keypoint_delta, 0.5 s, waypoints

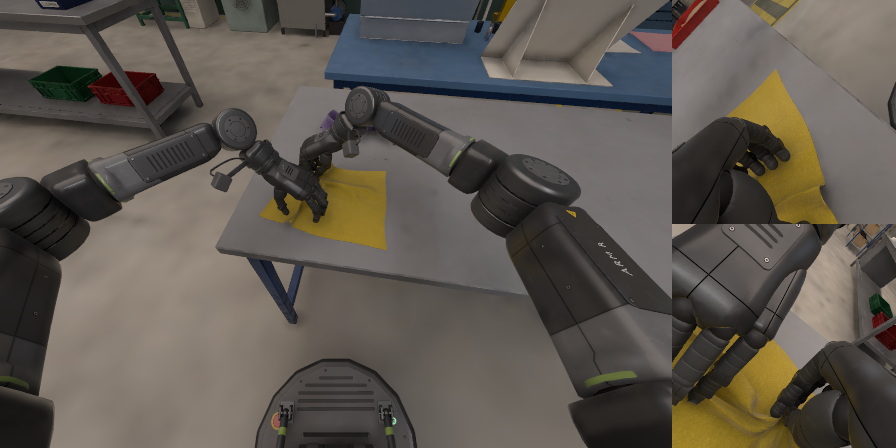R -50 441 462, -4 100 1, -99 -4 17, 0, tips 6 51 119, 18 47 123, 3 61 127, -12 48 122, -28 51 110. L -83 449 351, 2 100 0, -97 2 23, 60, tips 15 -9 124, 22 -84 126, 4 -84 126, -13 -85 122, -28 -87 110. Base. Head 0 46. Camera 464, 0 81 58, 100 0 0

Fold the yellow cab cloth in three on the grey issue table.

R500500500t513521488i502489495m502485493r500500500l500500500 L499506501520499492481500502t501483498i499508499m501505499r500506500l500506500 B500500500
